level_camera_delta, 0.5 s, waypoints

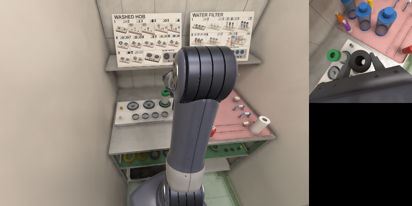R 150 504 576, 33 84 44, 81 -1 -59, 57. Base. Camera 738, 0 70 71, 100 0 0

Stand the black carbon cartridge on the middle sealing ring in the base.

R328524596502476500490 B500500500
